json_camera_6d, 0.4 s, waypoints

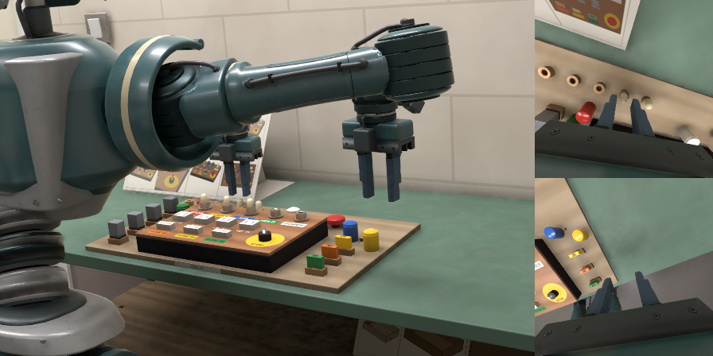R 187 23 1284, 9 96 25, 73 10 -68, 40. L -63 27 1744, 9 96 26, 88 5 -48, 25. Base. Camera 530, -9 -96 -26
{"right": {"position": [0.187, 0.023, 1.284], "rotation": [0.682, -0.242, 0.690, 0.725, 0.104, -0.681], "gripper": 0.040}, "left": {"position": [-0.063, 0.027, 1.744], "rotation": [0.474, -0.267, 0.839, 0.876, 0.048, -0.480], "gripper": 0.025}, "base": [0.000, 0.000, 0.000]}

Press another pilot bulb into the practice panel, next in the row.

{"right": {"position": [0.187, 0.022, 1.284], "rotation": [0.673, -0.244, 0.698, 0.734, 0.105, -0.671], "gripper": 0.040}, "left": {"position": [-0.062, 0.040, 1.747], "rotation": [0.473, -0.269, 0.839, 0.877, 0.055, -0.477], "gripper": 0.025}, "base": [0.000, 0.000, 0.000]}
